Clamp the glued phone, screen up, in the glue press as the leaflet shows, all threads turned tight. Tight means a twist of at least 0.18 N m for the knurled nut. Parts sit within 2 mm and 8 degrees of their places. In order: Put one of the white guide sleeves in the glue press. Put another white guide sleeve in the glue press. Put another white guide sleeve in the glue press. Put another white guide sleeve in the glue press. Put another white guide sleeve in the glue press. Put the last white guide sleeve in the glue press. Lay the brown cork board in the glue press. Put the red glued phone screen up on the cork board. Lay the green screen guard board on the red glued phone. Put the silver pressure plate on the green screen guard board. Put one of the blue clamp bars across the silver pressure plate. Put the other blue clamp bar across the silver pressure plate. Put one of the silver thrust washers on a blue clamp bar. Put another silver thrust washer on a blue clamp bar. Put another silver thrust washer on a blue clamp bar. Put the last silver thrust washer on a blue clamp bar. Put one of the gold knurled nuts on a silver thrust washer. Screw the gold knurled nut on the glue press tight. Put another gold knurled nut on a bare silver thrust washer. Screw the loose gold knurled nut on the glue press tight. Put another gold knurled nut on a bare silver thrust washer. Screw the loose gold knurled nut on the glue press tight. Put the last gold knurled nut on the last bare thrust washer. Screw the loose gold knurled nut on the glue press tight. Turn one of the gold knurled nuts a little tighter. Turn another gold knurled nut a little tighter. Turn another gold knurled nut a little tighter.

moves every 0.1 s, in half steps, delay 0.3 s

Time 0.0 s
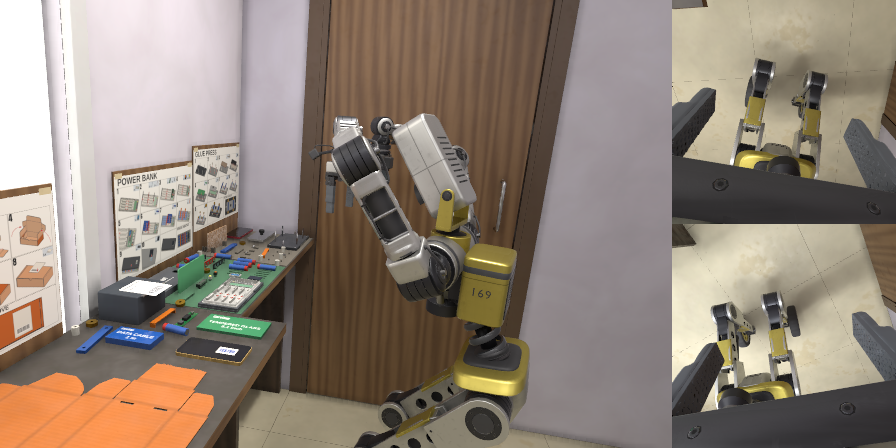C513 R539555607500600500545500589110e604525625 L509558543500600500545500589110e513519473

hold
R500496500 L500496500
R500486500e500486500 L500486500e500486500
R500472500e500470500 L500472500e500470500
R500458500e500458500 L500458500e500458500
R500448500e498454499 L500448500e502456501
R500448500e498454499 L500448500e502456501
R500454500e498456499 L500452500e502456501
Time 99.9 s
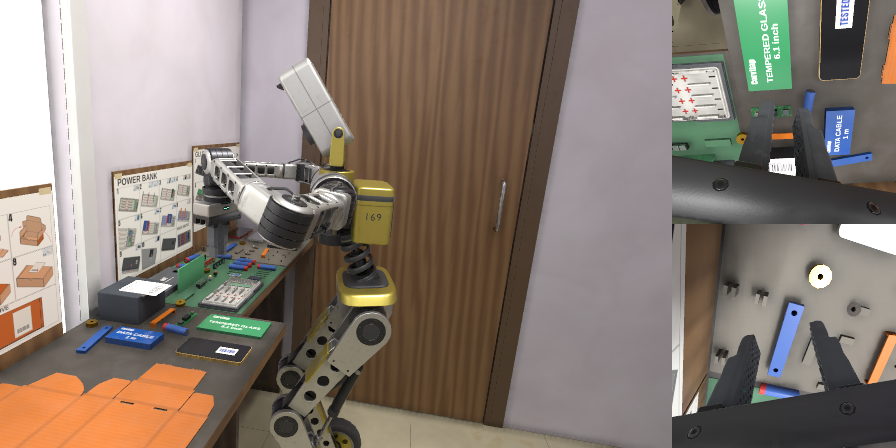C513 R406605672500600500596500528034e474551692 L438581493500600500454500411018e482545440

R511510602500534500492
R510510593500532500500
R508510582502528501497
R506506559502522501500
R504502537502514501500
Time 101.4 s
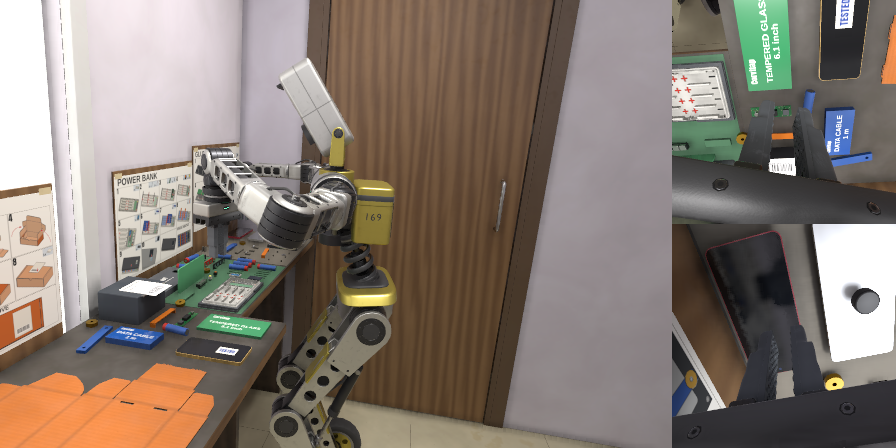C513 R410610711500600500598500481013e480552693 L438581493500600500454500411018e482545440

R494542501
R498528499
R500520500
R500512500
R500508500
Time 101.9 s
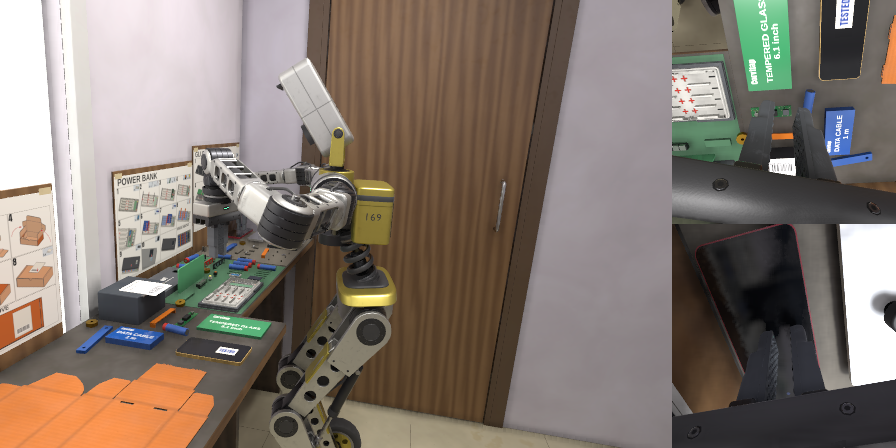C513 R407622711500600500598500482013e476554692 L438581493500600500454500411018e482545440

hold
hold
R506504499
R508504498
R513504499
R514504497
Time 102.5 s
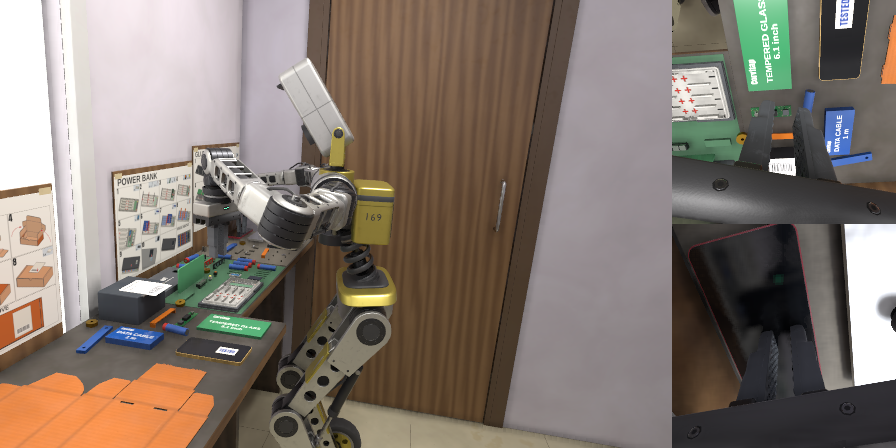C513 R407624711500600500598500482013e475555692 L438581493500600500454500411018e482545440

R514504497
R513504499
hold
R504502501
R503496499
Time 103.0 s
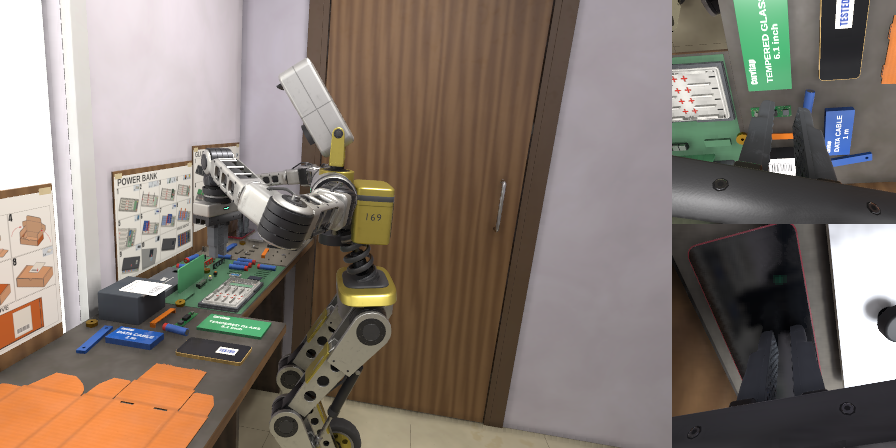C513 R410624710500600500598500482013e478554693 L438581493500600500454500411018e482545440

R503484499500500500508
R496460495
R491444489500500500540
R483442479500500500540
R479450474500500500531
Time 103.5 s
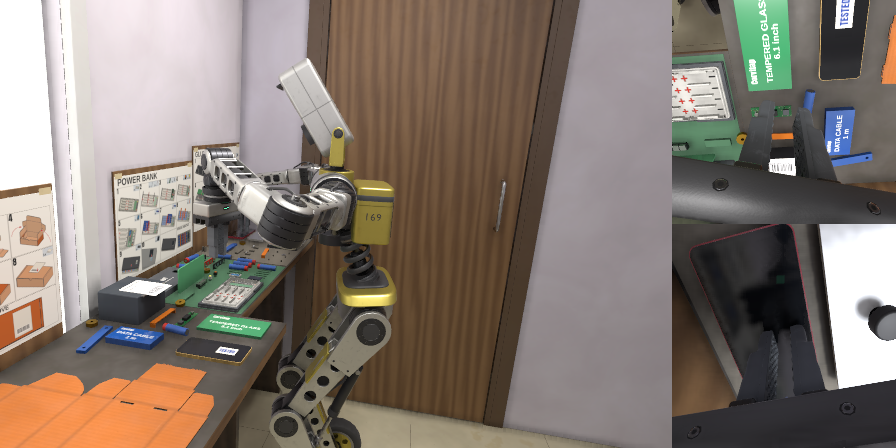C513 R411621710500600500598500482021e480554693 L438581493500600500454500411018e482545440

R481464475
R488478482
hold
R498498499
R500500500
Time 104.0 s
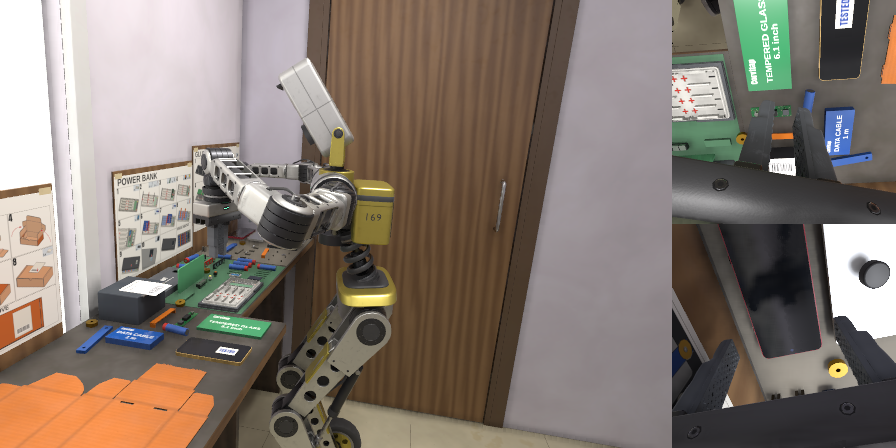C513 R406609704500600500598500482082e478552693 L438581493500600500454500411018e482545440

hold
R500502500
R500510500
R500520500
R500536500
R502548501
R502554501498502499500
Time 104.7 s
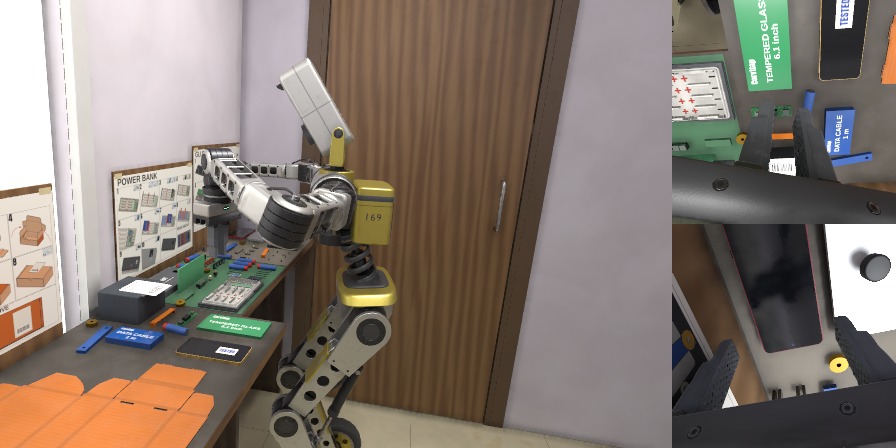C513 R406609704500600500598500482082e477552693 L438581493500600500454500411018e482545440

R500550500
R500538500
R500526500
R500518500
R500516500
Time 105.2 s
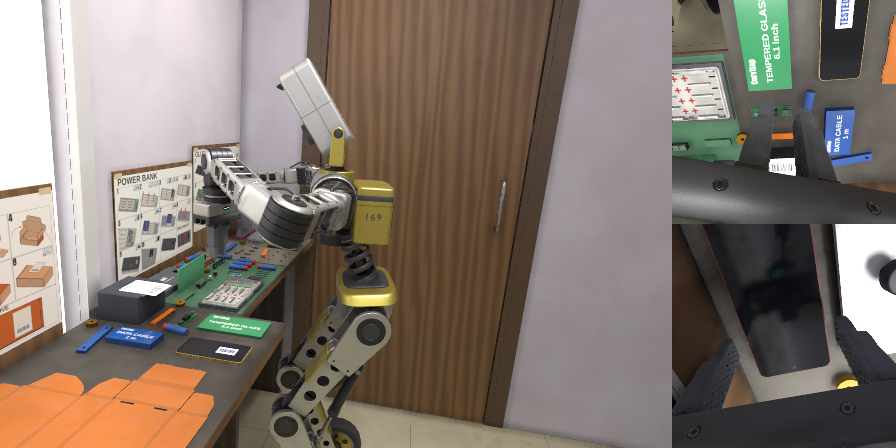C513 R406621704500600499598500481082e476554692 L438581493500600500454500411018e482545440

hold
R500502500
hold
R500500500500500500488
hold
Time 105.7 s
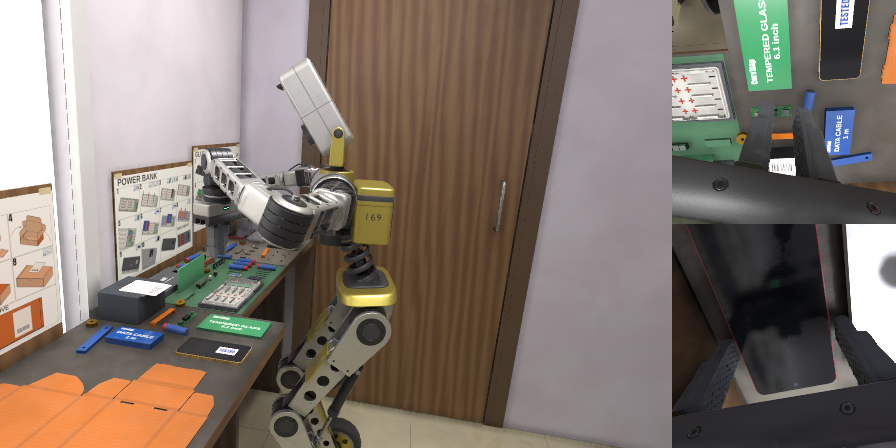C513 R406626704500600499598500482082e475556692 L438581493500600500454500411018e482545440

hold
hold
R500492500500500500493
R500480500
R499460490
R497438472
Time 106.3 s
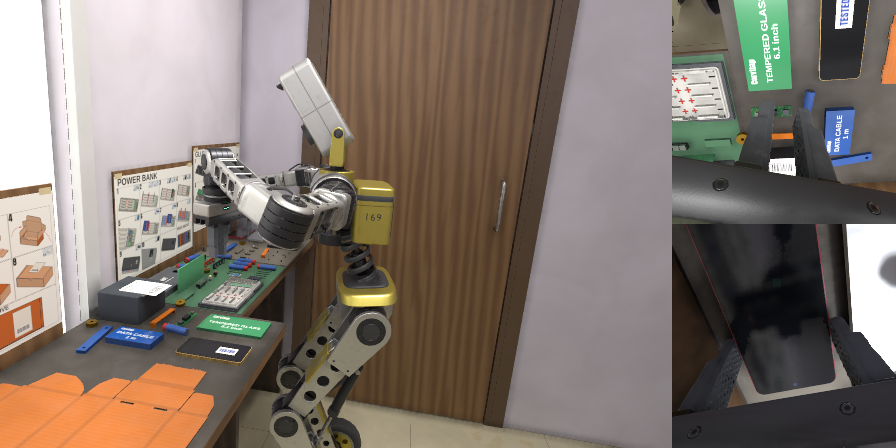C513 R406626704500600499598500482074e475556692 L438581493500600500454500411018e482545440

R495434443
R492448415
R489464398
R489470391e477492494
R489468391e472490491
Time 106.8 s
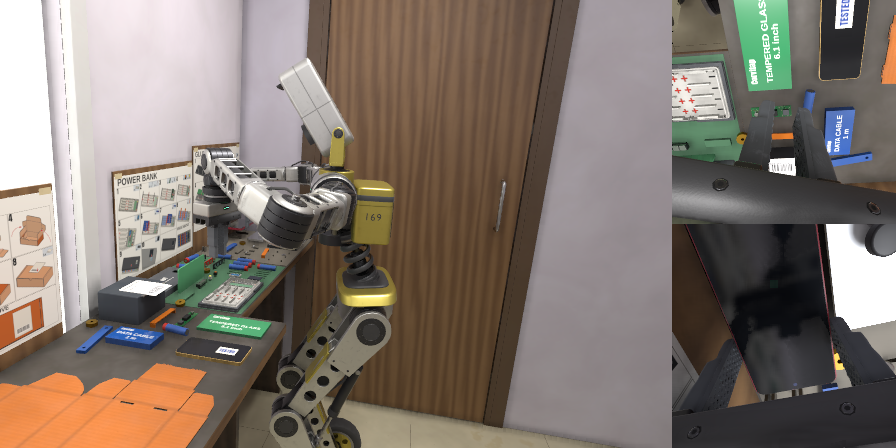C513 R405613695500600499598500482074e477553693 L438581493500600500454500411018e482545440

R490468392
R490470397
R490472404
R493476421
R495484446
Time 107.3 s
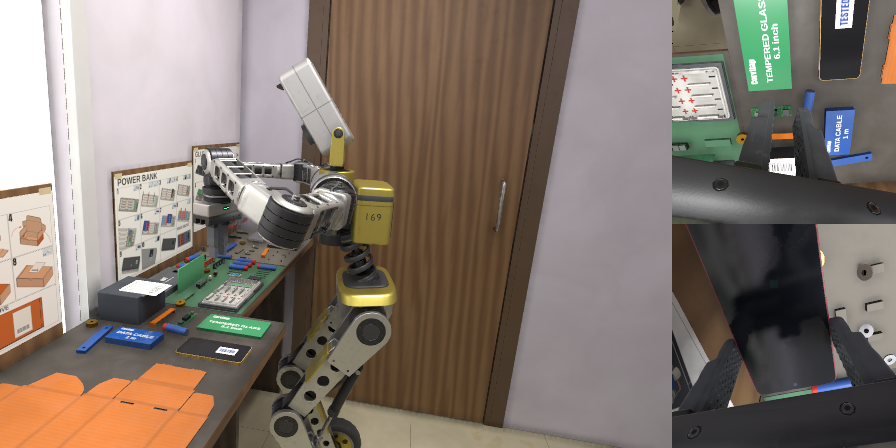C513 R403605667500600500598500481074e472551691 L438581493500600500454500411018e482545440

R497492472
R498496489
hold
hold
hold
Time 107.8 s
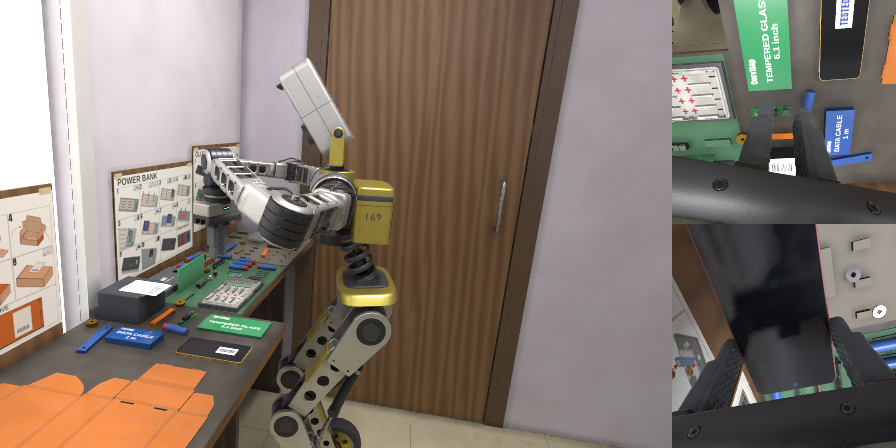C513 R401601652500600499598500482074e464551687 L438581493500600500454500411018e482545440

B499500497
B497500487
B493500472
B489500457
R503498502 L501500503 B486501445
R503498502 B484501436
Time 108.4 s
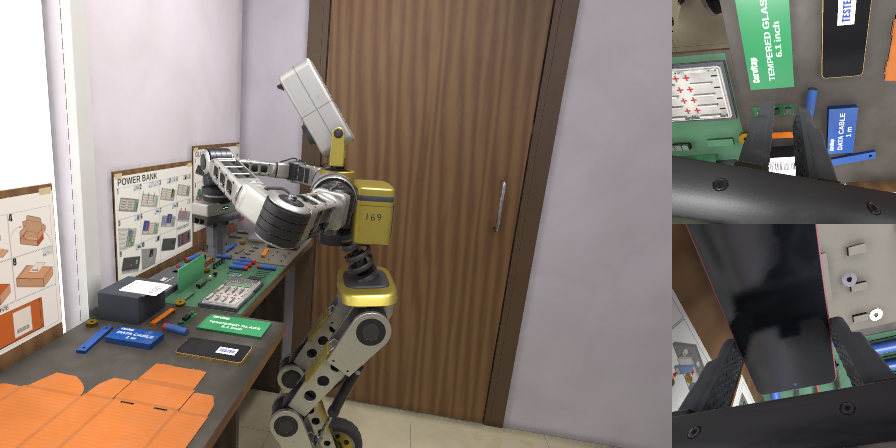C513 R404600654500600499598500479074e466551688 L437581495500600500452500412018e481545440

L499500502 B483501430
R502500501 B482501426
B482501426
B483501430
B484501436
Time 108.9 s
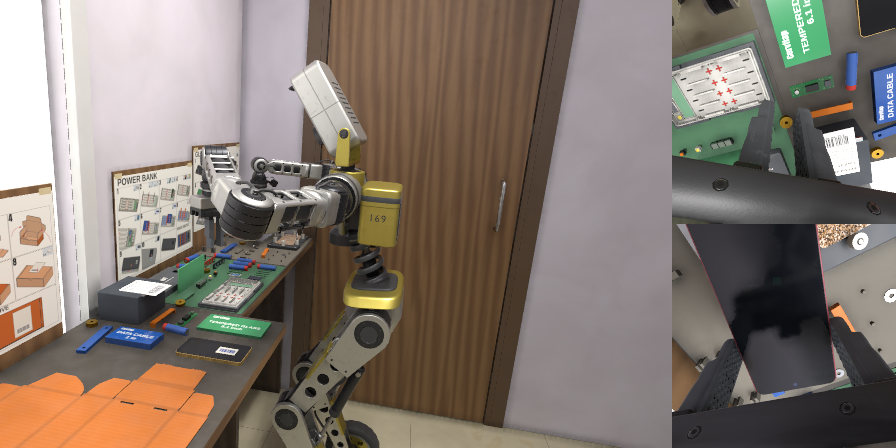C513 R435600677500600499591500458074e500551695 L431581514500600500434500425018e463545450

R498498499 B486501445
B489501457
R498498499 L499500497 B493501471
B497500486
R497500498 L499500497
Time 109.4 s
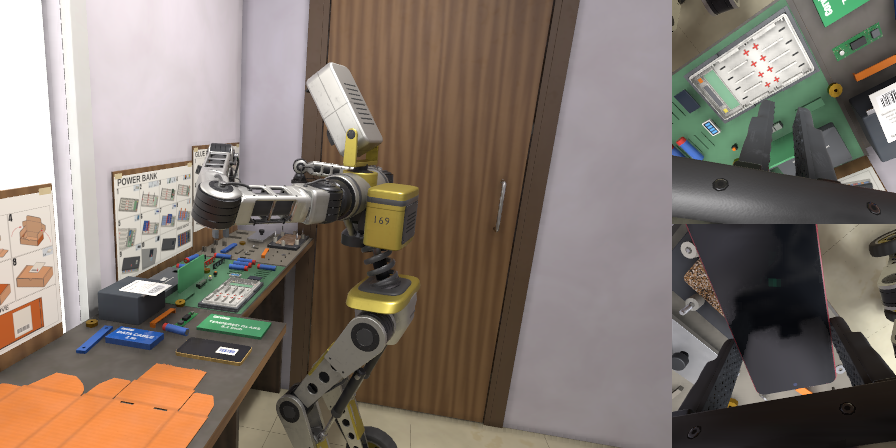C513 R471600692499600499578500438074e541551694 L429581535500600500418500443018e444545465

R496500499
hold
hold
hold
R496502499500496500500
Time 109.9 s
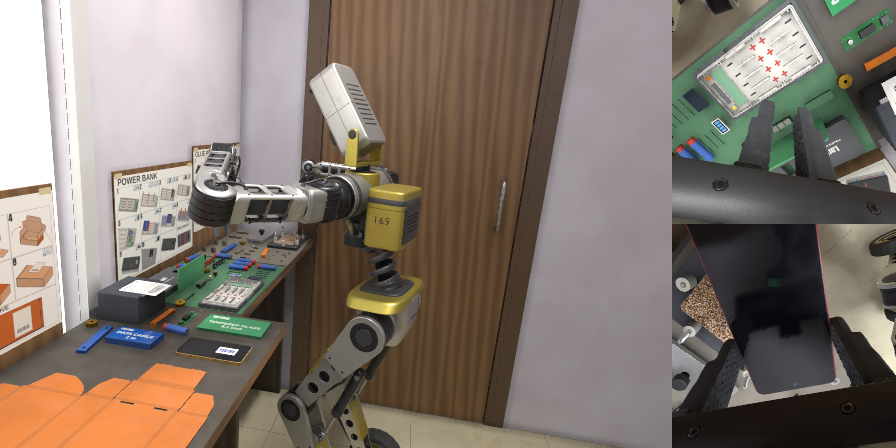C513 R477601693500600499576500435074e549551692 L429581538500600500416500446018e441545469

R491506499500492500500
R482512498500484500500
R473516497501476498500
R465520495503470499500
R463522494502468501500
R463522494500466500500
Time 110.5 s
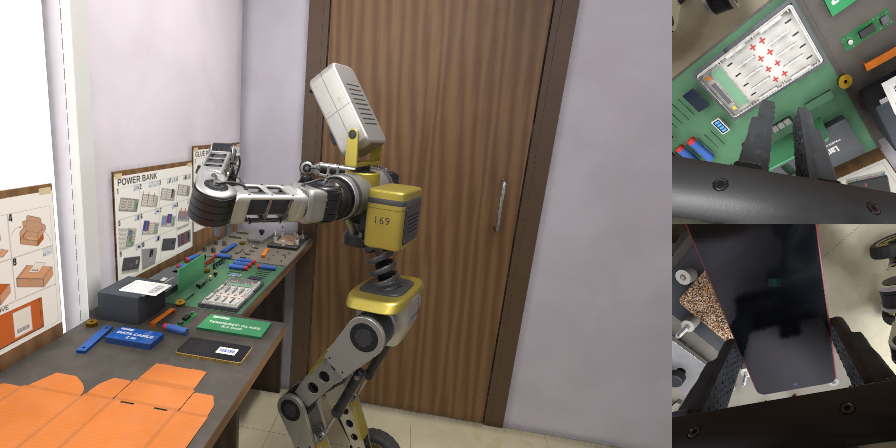C513 R475602693500600499580500440074e547552692 L429581538500600500416500446018e441545469

R462522496500466500500
R465522495502468501500
R469518496502474501500
R478512497500482500500
R487506498500488500500
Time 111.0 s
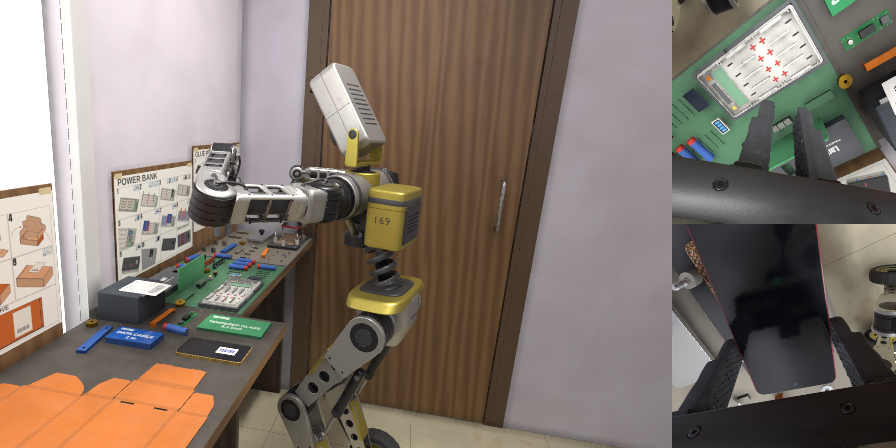C513 R465608692500600499594500466074e537554691 L429581538500600500416500446018e441545469

R494502498
hold
R500500500
hold
hold
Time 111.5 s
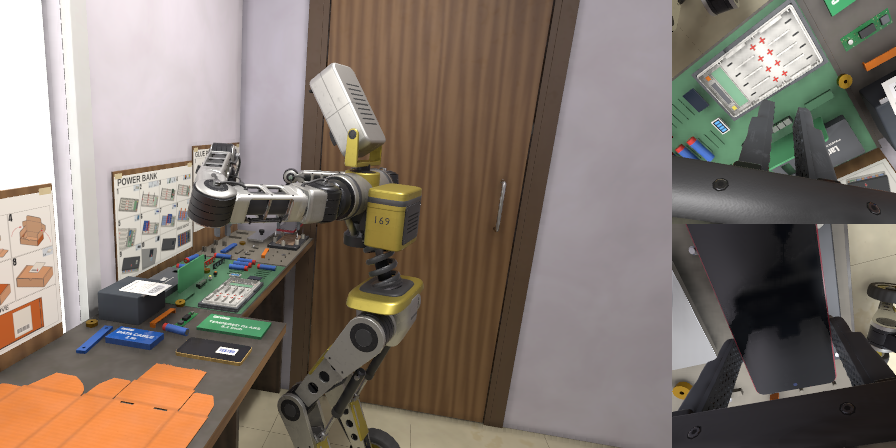C513 R460611691500600500598500481074e532556690 L429581538500600500416500446018e441545469

R500506500
R499514502500498500500
R499526502
R500532500
R500530500
R500520500
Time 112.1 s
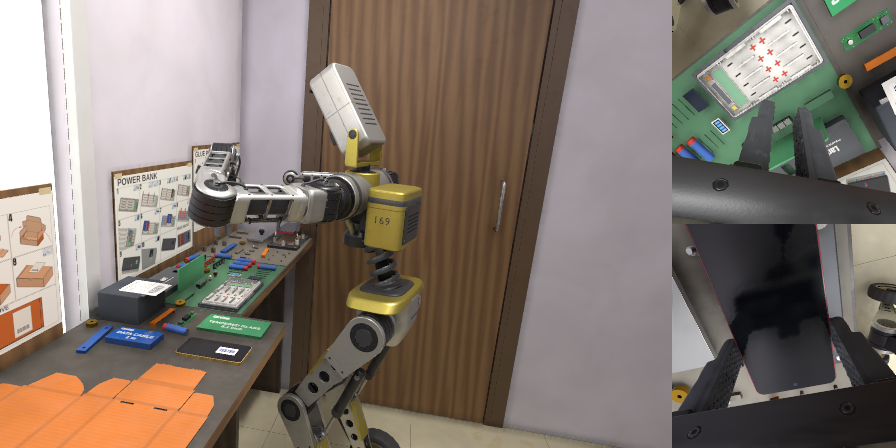C513 R460614691500600500598500482074e532556690 L429581538500600500416500446018e441545469

R500510500
R500506500
R500504500
R500506500
R500506500
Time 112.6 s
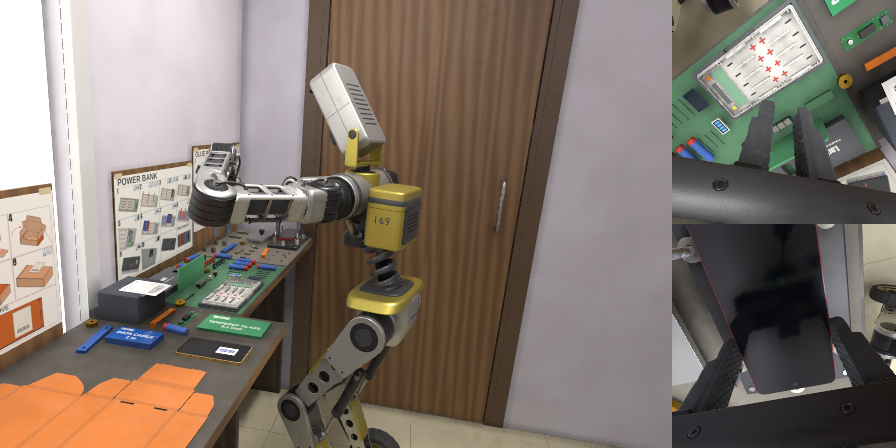C513 R460620691500600500598500482074e532559690 L429581538500600500416500446018e441545469

R500506500
R500504500
hold
hold
hold
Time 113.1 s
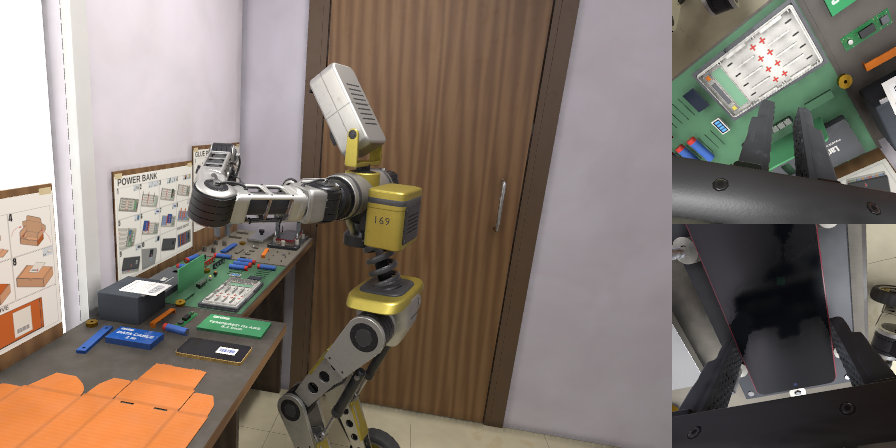C513 R460622691500600500598500482074e532559690 L429581538500600500416500446018e441545469

R500504500
R500508500
R500512500
R500510500
hold
hold
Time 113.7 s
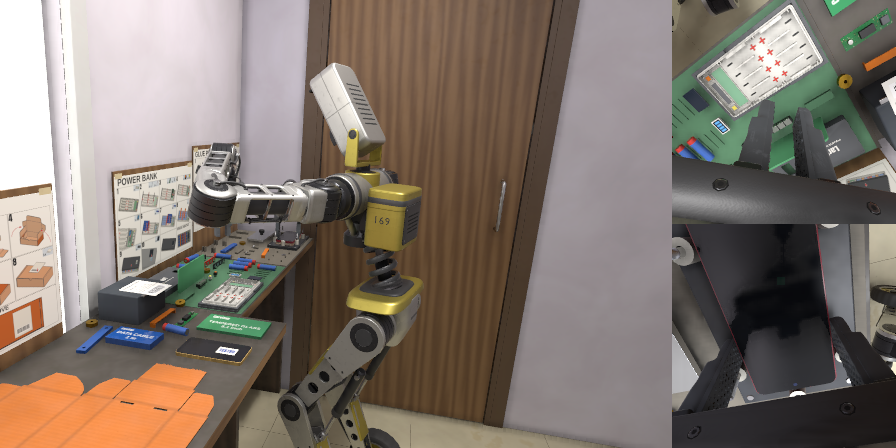C513 R460623691500600500598500482074e531560690 L429581538500600500416500446018e441545469

R500502500500500500511 L495504504500504500500
R500500500 L486510510500510500500
R500490500 L472520520500520500500
R500474500 L461528529500528500500
R500448500 L453534534500534500500
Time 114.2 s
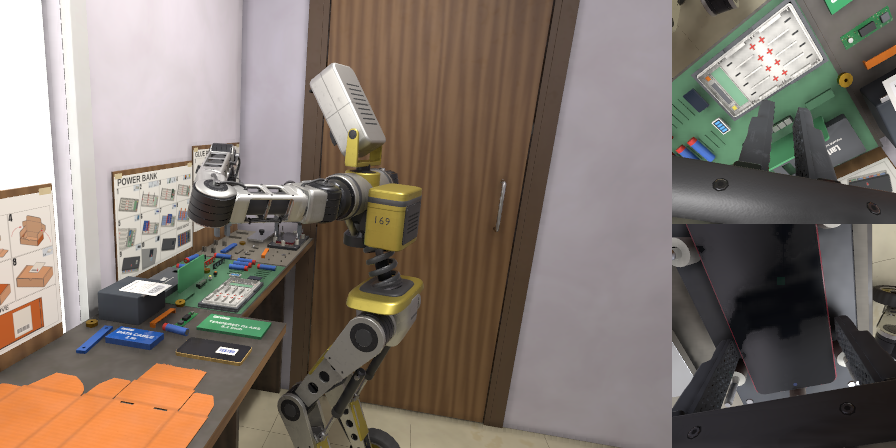C513 R460624691500600500598500482085e531560690 L429581538500600500415500448018e441545469

R498430496 L448536538500536500497
R486430474 L448536538502538501500
R471442447 L450536539502538501500
R459456424 L447536539501538503500
R455470417e445482485 L448536538499538502500
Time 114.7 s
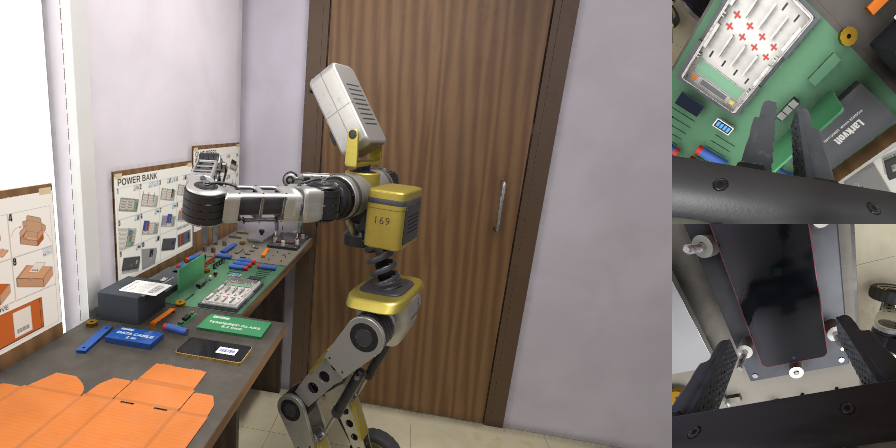C513 R459612690500600500598500482085e532557690 L417589547501600500404501473015e435547477

R455478419e443488481 L452534535500536500500
R460480430e450492481 L457532532500532500500
R472486448 L467522524502524501500
R482492469 L480514515501514503500
R493496486 L491504506501506503500
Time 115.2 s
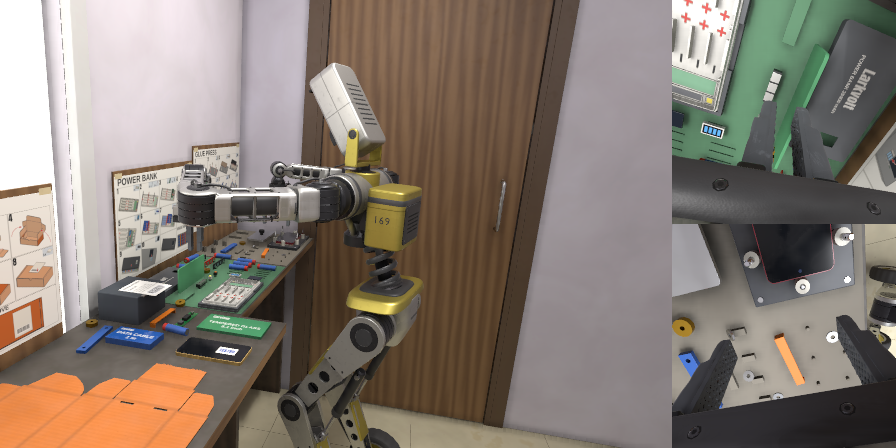C513 R448603671500600500598500482085e520553687 L404599556501600499400501507015e428551488

L497502501500502500500
L500500500
R500500500
L502500501
L499508502
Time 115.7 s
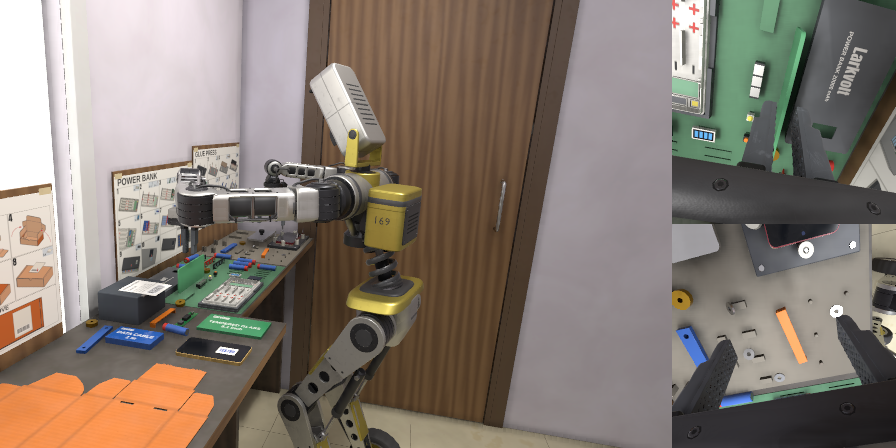C513 R445601665500600500598500482085e515552685 L400602559500600500401500517015e426552492

L498518503
L497532505
L497540505
L498538503e500504500
R500500500500506500500 L499526502e501504498
R500500500500544500500 L500518500e501504498
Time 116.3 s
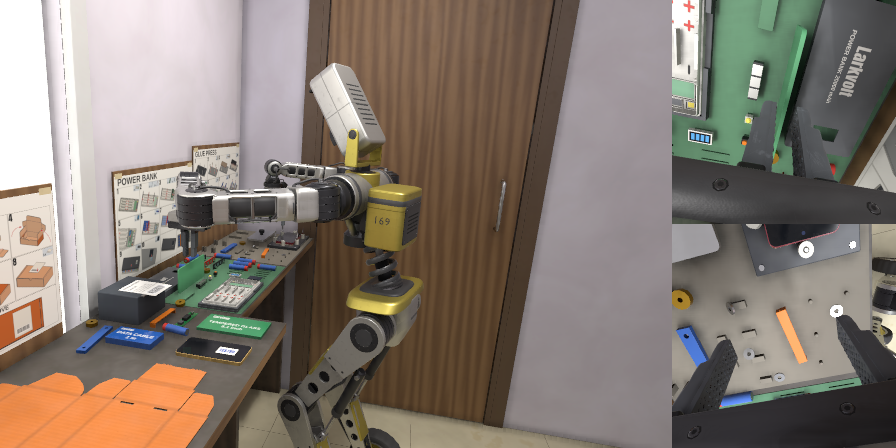C513 R445601665500600500598500482085e515552685 L400605560500600500401500517015e426553493

R500500500500584500500 L500516500
R500502500500602500500
R499500502500606500500 L500502500500500500485
R500498500500608500500
R500498500500608500500 L500498500
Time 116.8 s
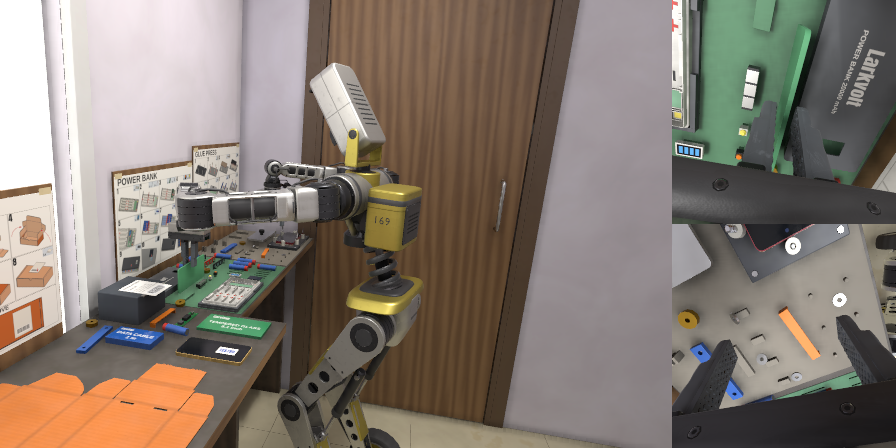C513 R445601665500600500588500453085e515552685 L400612560500600500401500517015e426555493

R500500500500606500500 L500488500
R500500500500600500500 L500476500
R502496497497568501500 L500462500
R503492492495532504500 L500452500
R504486486490518508500 L500444500
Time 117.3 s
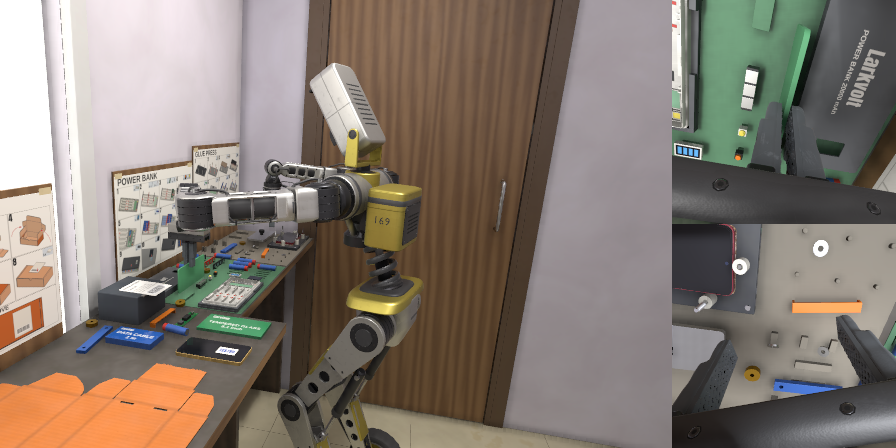C513 R445601665500600500510500401085e515553685 L400612560500600500401500517003e426555493

R509482479487522513500 L502440501
R509476475483526515500 L507430512
R509474475482528517500 L513422523501498498500
R509472475482528517500 L525440538501492488500
R511472473483530515500 L538466552500488478500
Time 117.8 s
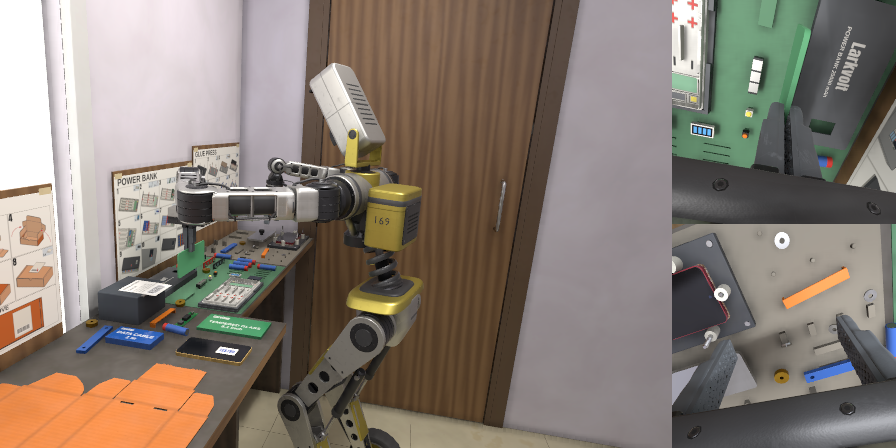C513 R446598662494600494472492404085e518554686 L400599560500600500401500517003e426550493

R508472474481530514500 L550482569502484472500
R508472474480530515503 L558486582503482471500
R509472475482528517500 L564486588503482471500
R508470477482528517500 L565486589503484471500
R508470477482530517500 L562484590503484471500
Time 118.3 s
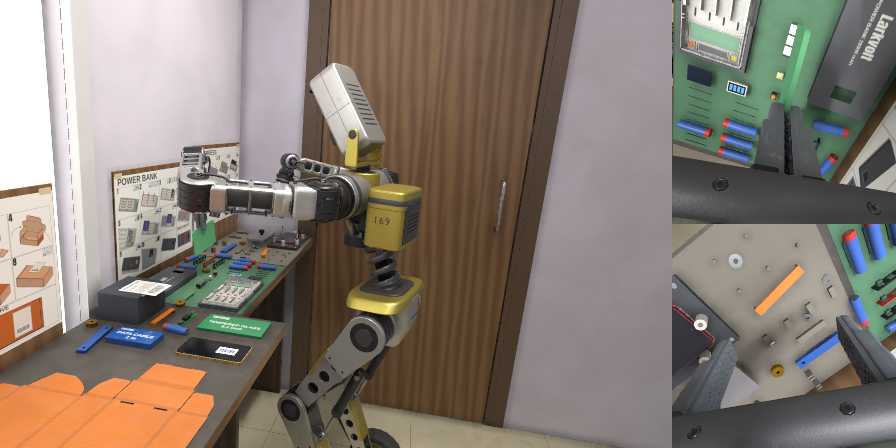C513 R449591655476595482450472418085e528554690 L408586572513599501401513509003e423546504

R508472477482530517500e542492506 L561484589503482471500
R510472478482530517500 L561484589503482471500
R510470478482530517500 L562484590503482471500
R510470478480528515500 L561484592504482469500
R509470479481528514500 L561484589503484471500
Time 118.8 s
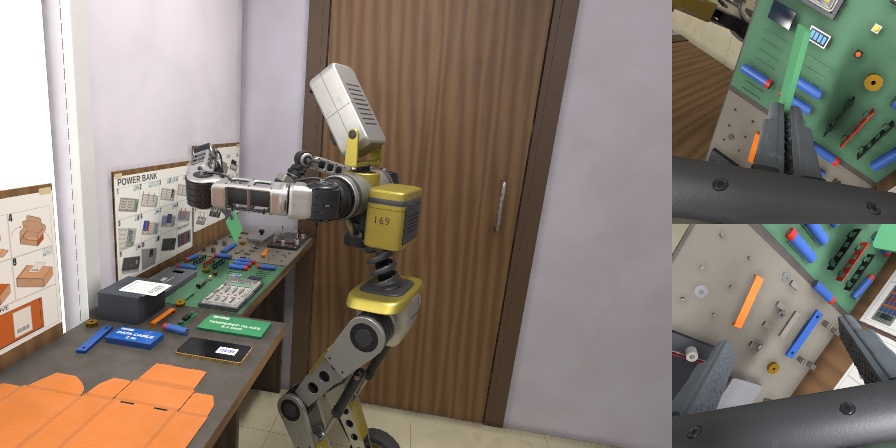C513 R451583649456586476436451441088e539554692 L424582596539592507408539494003e421548524

R509472479483528515500 L555484583502484472500
R508474481486524514500 L548486573502486475500
R506482487489518509500 L535490552502490482500
R503490492492512504500 L522494532502494489500
R501494496496506502500 L509496516
